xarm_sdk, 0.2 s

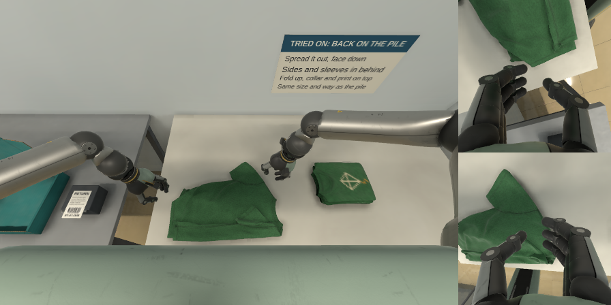R 472 -180 148, 6 15 -99, -3 -99 -16, 25, tips 0 -23 145, 23 21 147, 0 20 147, -23 21 147. L 381 277 153, -4 -26 -96, -90 43 -8, 27, tips 0 23 145, 23 -21 147, 0 -21 147, -23 -21 147. Base. Head 0 57. Camera 125 1 847, 54 0 -84, 0 -100 0
right.set_servo_cartesian([471.6, -180.1, 147.5, -171.0, -3.0, -2.0])
right.set_gripper_position(171)
right.move_thumb(0.0, -22.6, 145.0)
right.move_index(23.0, 20.6, 146.6)
right.move_middle(0.0, 20.4, 146.6)
right.move_ring(-23.0, 20.7, 146.5)
left.set_servo_cartesian([380.8, 277.1, 152.8, -175.0, -14.6, -116.8])
left.set_gripper_position(179)
left.move_thumb(0.0, 23.1, 145.2)
left.move_index(23.0, -20.8, 146.9)
left.move_middle(0.0, -21.2, 146.6)
left.move_ring(-23.0, -20.8, 146.9)
base.move(0.0, 0.0, 0.0)
head.move(0.0, 57.3)

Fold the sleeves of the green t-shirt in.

right.set_servo_cartesian([492.5, -163.9, 149.8, -173.5, -3.9, -1.3])
right.move_thumb(0.0, -22.8, 144.8)
right.move_index(23.0, 21.1, 147.0)
right.move_middle(0.0, 20.8, 146.7)
right.move_ring(-23.0, 21.1, 147.0)
left.set_servo_cartesian([390.7, 267.7, 154.0, -176.1, -10.0, -123.6])
left.set_gripper_position(177)
left.move_thumb(0.0, 22.8, 145.1)
left.move_index(23.0, -21.5, 147.0)
left.move_middle(0.0, -21.1, 146.8)
left.move_ring(-23.0, -21.4, 147.0)
